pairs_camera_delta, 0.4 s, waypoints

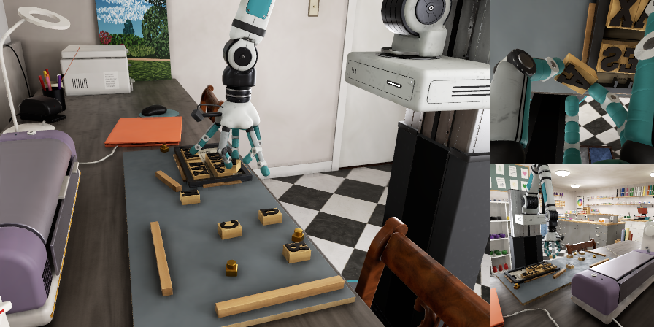R -24 -10 961, -5 93 38, 53 -29 79, 41, tips 0 -28 146, 106 -34 136, 17 24 147, -16 22 146, -104 -34 137. Base. Camera 436, 1 -93 -37

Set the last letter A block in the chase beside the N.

position x=-22 y=-29 z=+52 rotation rx=+0.7 ry=-32.3 rz=-13.0 grip=-14 thumb thumb_x=+0 thumb_y=+3 thumb_z=-1 index index_x=+3 index_y=-1 index_z=-3 middle middle_x=-2 middle_y=-4 middle_z=-1 ring ring_x=+0 ring_y=+0 ring_z=+0 little little_x=-4 little_y=-1 little_z=-4 | base forward=+0 left=+0 turn_left=+0.0
